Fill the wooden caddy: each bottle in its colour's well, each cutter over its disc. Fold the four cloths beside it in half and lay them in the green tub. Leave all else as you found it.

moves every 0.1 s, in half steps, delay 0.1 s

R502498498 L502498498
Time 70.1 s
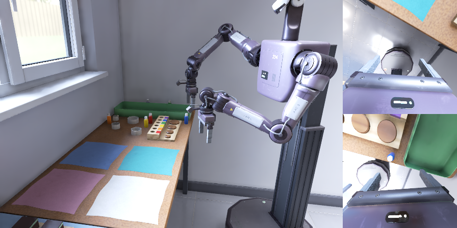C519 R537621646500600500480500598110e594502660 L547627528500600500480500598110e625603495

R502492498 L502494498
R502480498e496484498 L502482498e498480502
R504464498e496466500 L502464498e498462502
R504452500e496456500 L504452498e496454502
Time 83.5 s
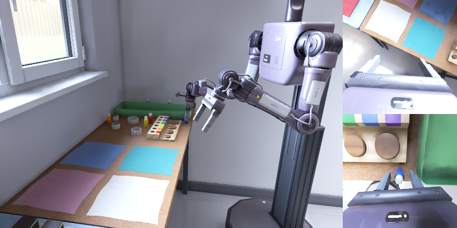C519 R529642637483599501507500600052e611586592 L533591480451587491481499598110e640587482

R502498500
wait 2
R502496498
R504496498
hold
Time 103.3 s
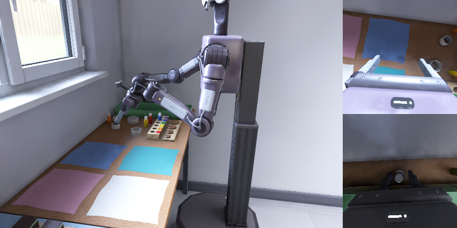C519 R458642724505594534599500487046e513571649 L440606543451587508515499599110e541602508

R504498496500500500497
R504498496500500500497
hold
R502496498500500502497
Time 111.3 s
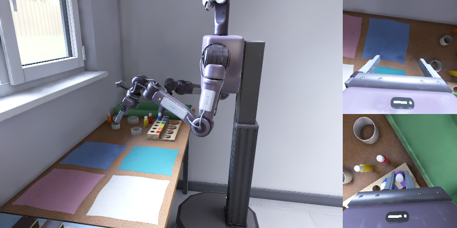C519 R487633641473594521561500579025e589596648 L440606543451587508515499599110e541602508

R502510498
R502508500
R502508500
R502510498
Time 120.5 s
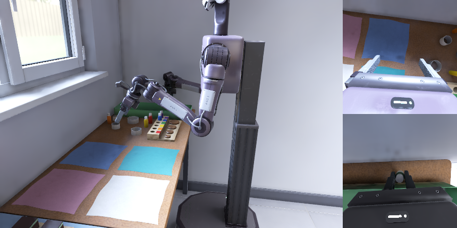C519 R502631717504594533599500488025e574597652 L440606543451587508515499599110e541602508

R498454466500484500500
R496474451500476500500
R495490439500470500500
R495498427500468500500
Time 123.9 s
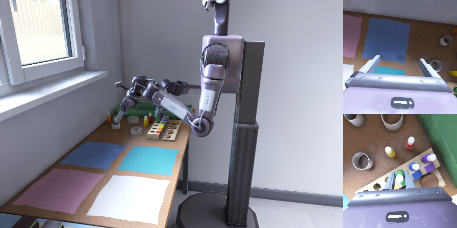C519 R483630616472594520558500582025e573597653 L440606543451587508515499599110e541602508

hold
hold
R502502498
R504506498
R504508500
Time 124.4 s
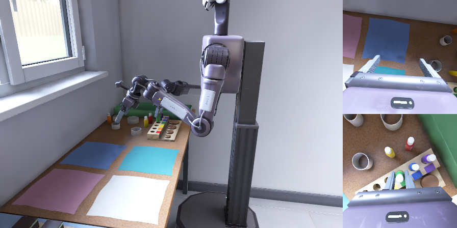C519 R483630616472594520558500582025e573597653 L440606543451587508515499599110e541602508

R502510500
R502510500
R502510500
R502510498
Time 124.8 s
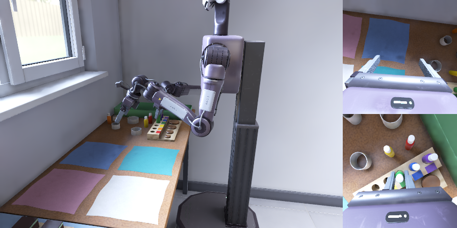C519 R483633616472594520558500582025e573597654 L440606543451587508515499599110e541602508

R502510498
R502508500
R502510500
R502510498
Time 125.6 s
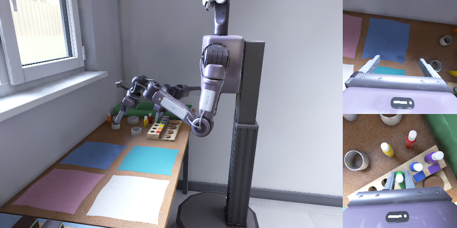C519 R483638617472594520558500582025e574596654 L440606543451587508515499599110e541602508

R502510498
R502498500
hold
R500500500
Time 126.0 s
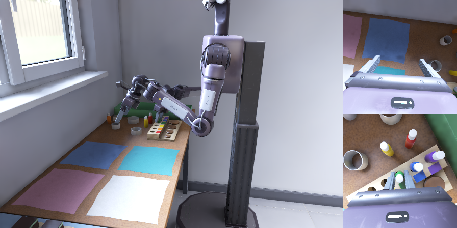C519 R483638617472594520557500582025e574596655 L440606543451587508515499599110e541602508

hold
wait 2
R502498498500500500513
hold
hold
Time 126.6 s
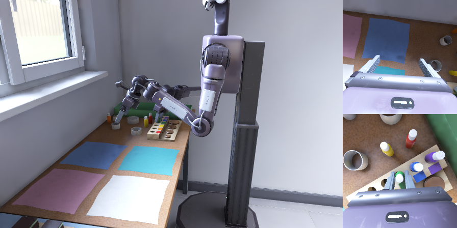C519 R483638617472594520558500582025e574596654 L440606543451587508515499599110e541602508

hold
hold
hold
R500478500
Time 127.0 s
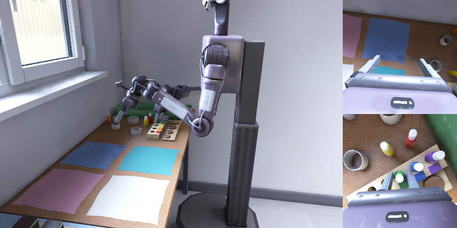C519 R483638616472594520558500582038e574596654 L440606543451587508515499599110e541602508

R500456500
R500440500
R492436503498496498500
R467460510497488494500
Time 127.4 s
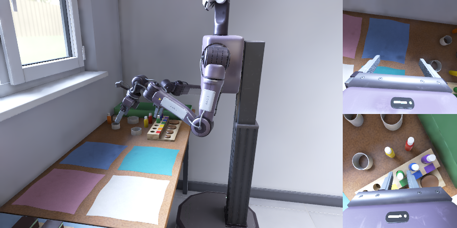C519 R482628617472594519557500582038e573597653 L440606543451587508515499599110e541602508

R442490515495480489500
R431504518493476487500
R433508518493476489500
R448506512495480491500
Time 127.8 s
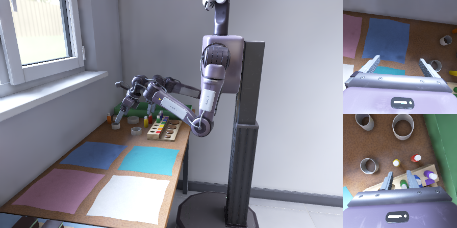C519 R470626620478597511544500590038e566602637 L440606542451587508515499599110e541602508

R465504506496486496500
R483502504
R496500502
R500498500502500500500
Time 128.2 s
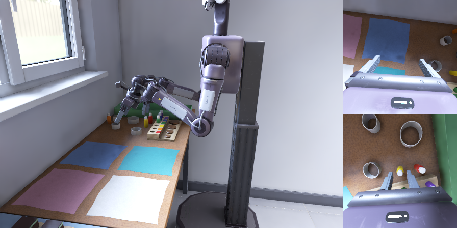C519 R463627621481598507536501593038e559602629 L440606542451587508515499599110e541602508

hold
hold
R504510500
R504522500
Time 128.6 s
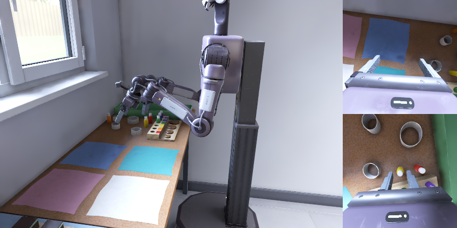C519 R462627621481598507536500593038e558602630 L440606542451587508515499599110e541602508

R504534500
R502540498
R502542498
R502540500
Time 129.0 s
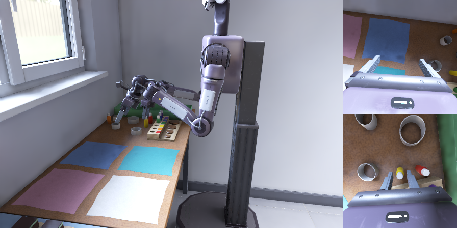C519 R463635621481598508536500593038e560602630 L440606542451587508515499599110e541602508

R502532500
R502522498
hold
hold
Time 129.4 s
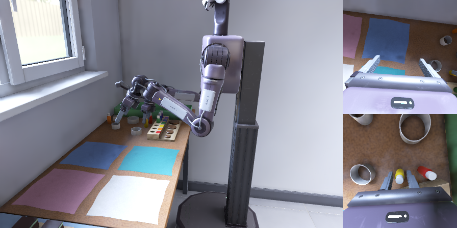C519 R463642621481598508536500593038e562602631 L440606543451587508515499599110e541602508

R502498500
hold
R502498500500500500497
hold
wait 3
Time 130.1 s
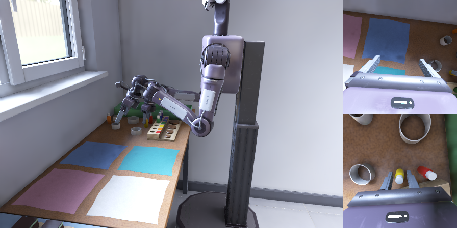C519 R463642621481598508536500593035e562602631 L440606542451587508515499599110e541602508

R500500500500500500497
hold
R502498500500500500497
hold
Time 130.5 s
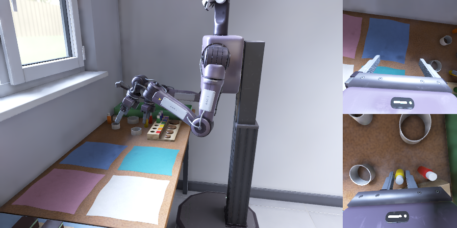C519 R463642621481598508536500593029e562602631 L440606542451587508515499599110e541602508

R502498500500500502497
hold
R502500500500500500497
hold
R502500498500500500497
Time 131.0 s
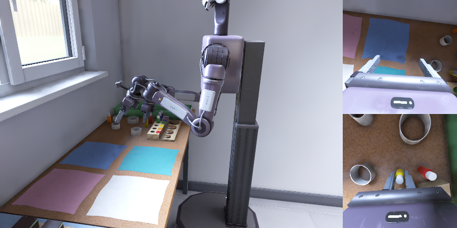C519 R463642621480598507536500593025e562602631 L440606542451587508515499599110e541602508

R502500498500500500497
R502500500500500500497
hold
R502500500500500500497
hold
R502496500
R502482498
R500464496
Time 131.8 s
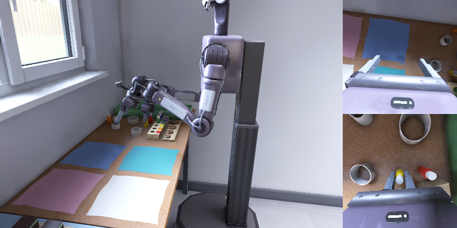C519 R463641621481598508536500593025e562602631 L440606543451587508515499599110e541602508

R501450494
R505442491
R519456472
R531478455
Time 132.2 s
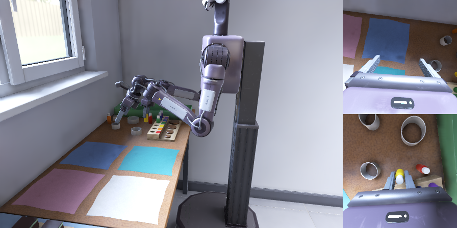C519 R463630619480598507536500593025e560602631 L440606543451587508515499599110e541602508

R542490451
R548492453
R549496458
R551502464
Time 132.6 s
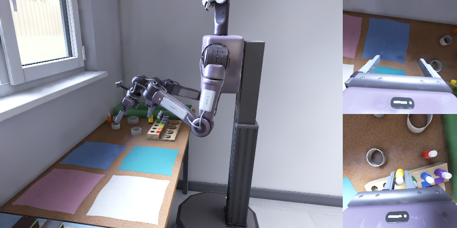C519 R471628610480598508536500593025e564602633 L440606542451587508515499599110e541602508

R541506475
R530510485
R517506494
hold
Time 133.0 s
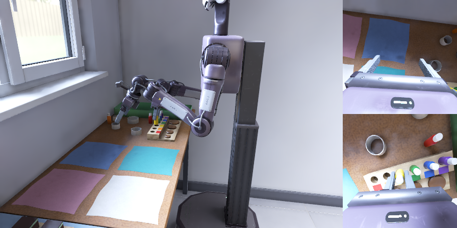C519 R481630604480598508536500593025e569602637 L440606542451587508515499599110e541602508

hold
hold
R502500498
R502504496
R502508498
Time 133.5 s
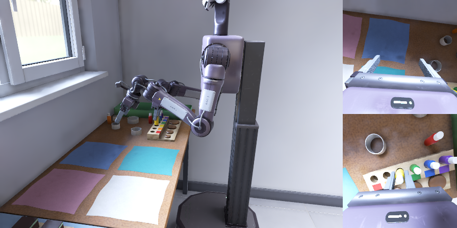C519 R481630604481598507536500593025e570602637 L440606542451587508515499599110e541602508

R502510500
R502510500
R502508498
R502508498
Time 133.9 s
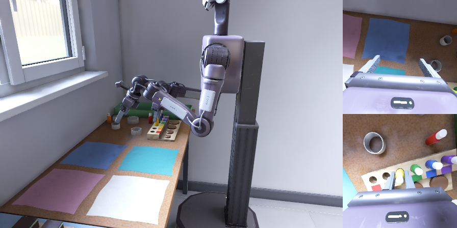C519 R481633603481598508536500593025e570602638 L440606542451587508515499599110e541602508

R502510500
R502510500
R502508500
R502508500
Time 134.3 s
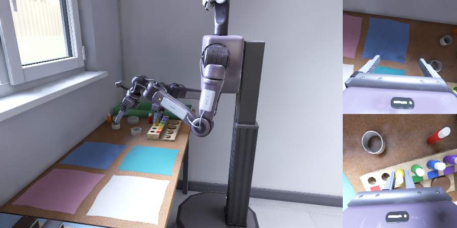C519 R481635603481598507536500593025e571601638 L440606542451587508515499599110e541602508

R502510500
R502510500
R502508500
R504508500
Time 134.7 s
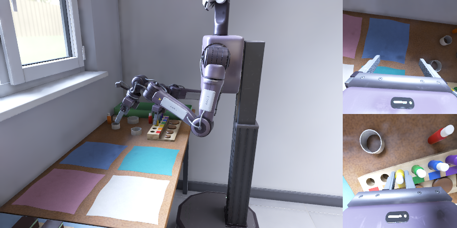C519 R481637603481598507536500593025e571601638 L440606542451587508515499599110e541602508

R502510500
R502510500
R502498500
hold
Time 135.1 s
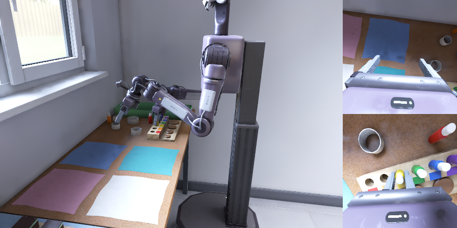C519 R481638603480598508536500593025e572601638 L440606542451587508515499599110e541602508

hold
hold
hold
hold
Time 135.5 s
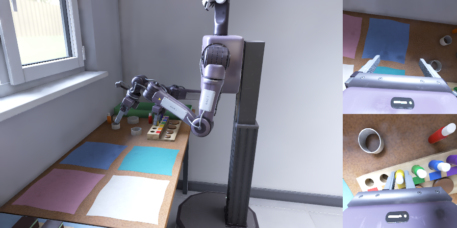C519 R481638603481598507536500593025e572601638 L440606542451587508515499599110e541602508

R500500500500500500513
hold
hold
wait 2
R502498498
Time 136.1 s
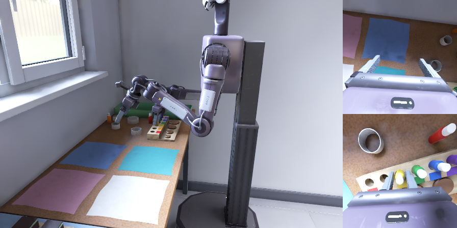C519 R481638603481598507536500593038e572601638 L440606542451587508515499599110e541602508

hold
R502498500
hold
hold
R502476500
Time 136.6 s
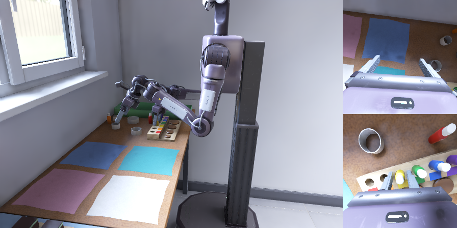C519 R481638603481598507536500593038e572601638 L440606542451587508515499599110e541602508

R502452502
R495440509502502502500
R485442522503504506500
R468460547505508513500
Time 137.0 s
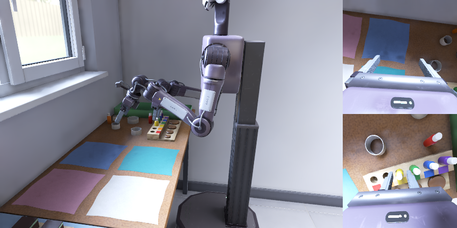C519 R480628605479597508537500593038e570602638 L440606542451587508515499599110e541602508

R458486569506512515500
R464500582505510511500
R477506588502506504500
R485506589500504500500
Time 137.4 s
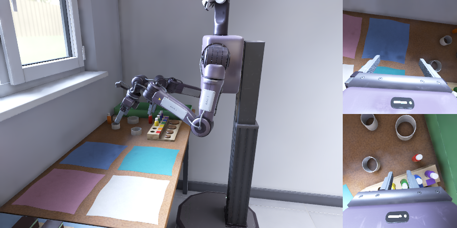C519 R472625618472595513543500590038e568601641 L440606543451587508515499599110e541602508

R488506583500504500500
R490506565
R493504545
R497500524
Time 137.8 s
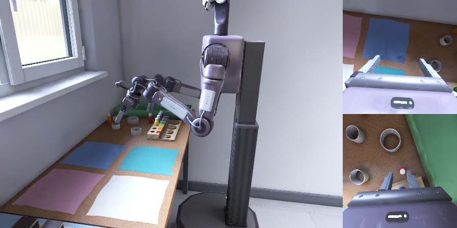C519 R469627637473595513545501589038e570602636 L440606543451587508515499599110e541602508

hold
hold
hold
hold
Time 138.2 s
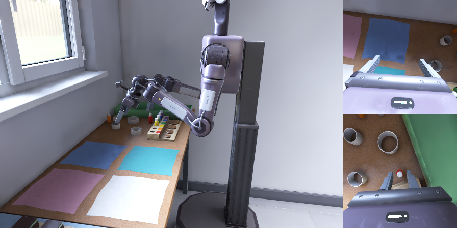C519 R468627639473595513545501589038e570602635 L440606543451587508515499599110e541602508

R502510498
R502524498
R502534498
R502538498
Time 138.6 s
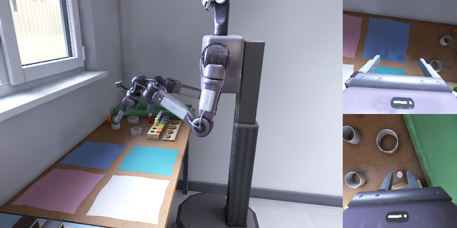C519 R468631639473595514545500589038e571602635 L440606543451587508515499599110e541602508

R502540498
R502540498
R502532498
R502522500
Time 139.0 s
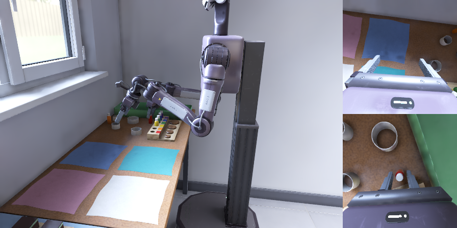C519 R469640638473595514545500589038e573602635 L440606543451587508515499599110e541602508

R502510500
hold
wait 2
R500498500500500500497
hold
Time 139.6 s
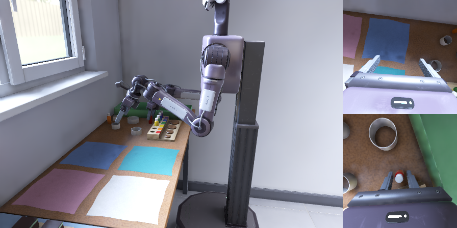C519 R469642638473595514545500589038e574602635 L440606543451587508515499599110e541602508

hold
hold
hold
hold
hold
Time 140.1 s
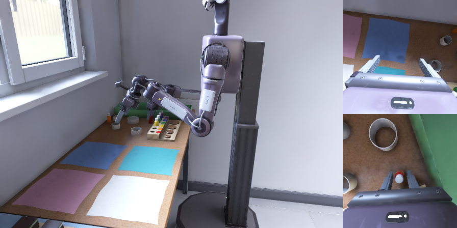C519 R468642638473595514545500589038e573602635 L440606543451587508515499599110e541602508

R502498498500500500497
hold
R502500500500502500497
R502500500
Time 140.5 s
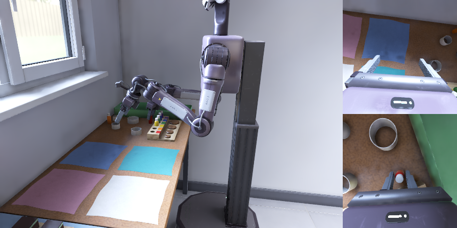C519 R468642638473595513546500589029e573602635 L440606543451587508515499599110e541602508

R502498500500500500497
hold
R502498498500500500497
hold
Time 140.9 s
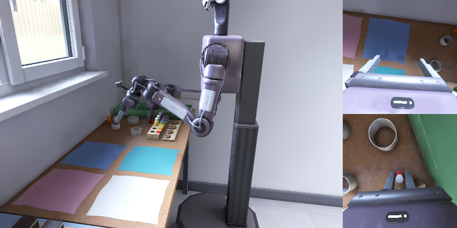C519 R468642639473595514546500589025e573602635 L440606543451587508515499599110e541602508

R502498500502500500497
R502498500502500500497
R500500500500500502497
R500500498500500502497
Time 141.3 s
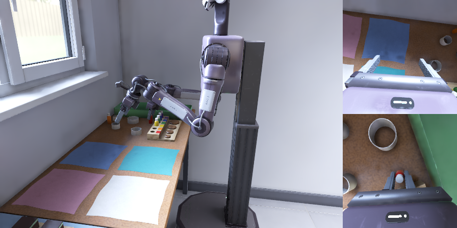C519 R468642638473595514546500589025e573602636 L440606543451587508515499599110e541602508

R502500498500500500500
hold
R502488498
R502468496
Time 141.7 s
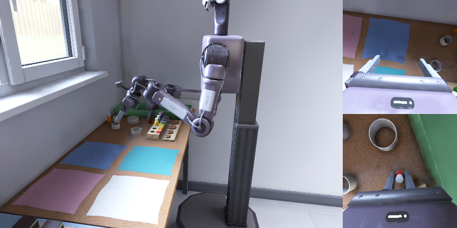C519 R469642638473595514546500589025e573602636 L440606543451587508515499599110e541602508

R499452488
R499446474
R499452456
R497466437
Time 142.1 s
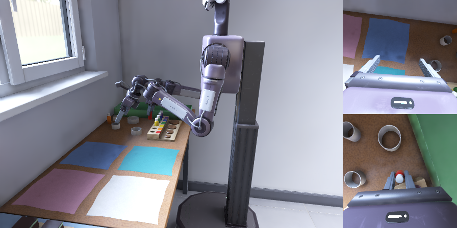C519 R468632634472595514546500589025e571602637 L440606543451587508515499599110e541602508

R495478425500496500500
R496488419500490500500
R498494417498488500500
R500496417498486500500
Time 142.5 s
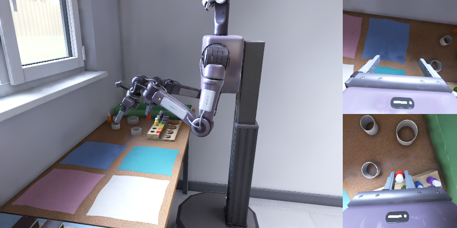C519 R467628618472595513542500591025e565601641 L440606543451587508515499599110e541602508

R500498417500484500500
R498498417500482500500
R505498420498484500500
R521500422498484500500
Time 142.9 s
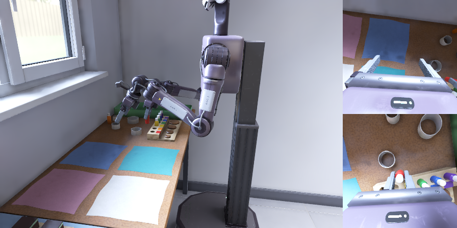C519 R467628602471595510532499595025e558601639 L440606542451587508515499599110e541602508

R533504425500486500500
R537504428500486502500
R533508440500490500500
R529510457498496500500
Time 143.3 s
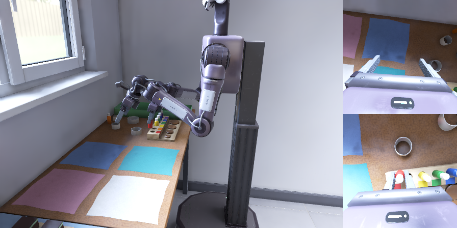C519 R474628583470595507520500598025e556600638 L440606542451587508515499599110e541602508

R519508476
hold
hold
R502498500
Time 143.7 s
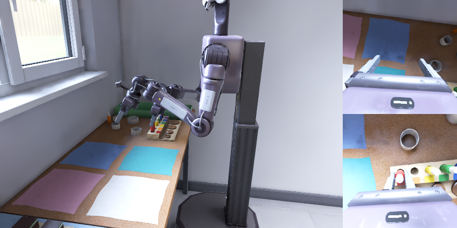C519 R477630579470595506520500598025e555600638 L440606542451587508515499599110e541602508

hold
R502500500
R500506502
R500510502
R502510502
R504510500
